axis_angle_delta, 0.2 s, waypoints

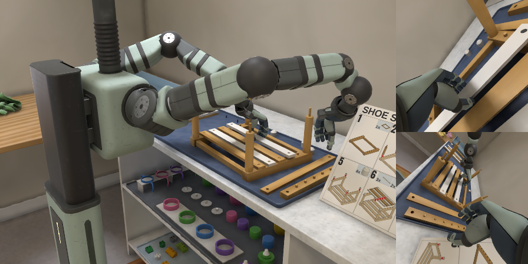R 465 -451 176, 0 1 -100, 44 90 1, 41, tips 12 12 105, 18 66 106, 3 66 105, -11 67 102. L 554 -110 58, 1 -3 -100, -99 10 -1, 25, tips 13 -20 104, 18 -58 105, 4 -58 106, -10 -58 102. Base. Camera -428 -1072 634, 55 75 -38, 80 -60 -2

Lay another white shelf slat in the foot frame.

right position: 0.0 0.0 0.0; rotation: -0.98 0.19 0.04 0.1; gripper: 4.1; thumb: 0.0 0.0 0.0; index: 0.0 0.0 0.0; middle: 0.0 0.0 0.0
left position: 0.0 0.0 -0.4; gripper: 1.0; thumb: 0.1 -1.5 -0.4; index: 0.0 0.8 -0.2; middle: -0.1 0.5 -0.2; ring: -0.1 0.2 0.0
base: 0.0 0.0 0.0
